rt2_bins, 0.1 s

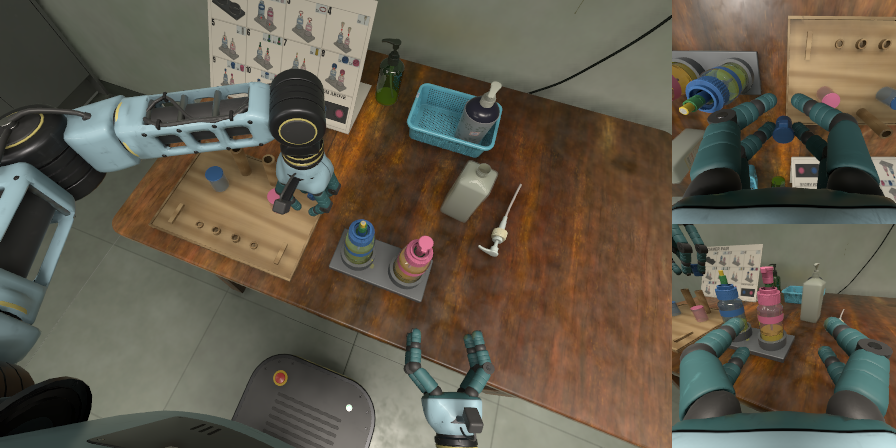R 325 -192 131, 94 33 -7, 33 -94 0, 82, tips 19 -49 131, 19 49 131, -19 49 131, -19 -49 131. L 463 104 188, 0 1 -100, 1 100 1, 14, tips 19 15 131, 19 -15 131, -19 -17 132, -19 16 131. Base. Camera 211 -41 711, 39 14 -91, 36 -93 1

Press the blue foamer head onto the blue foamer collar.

0 128 128 128 128 128 128 67 128 128 128 128 128 128 128 128 128 128 128 128 130 111 134 128 128 128 223 128 128 128 128 128 128 128 128 128 128 127 128 128 128 128
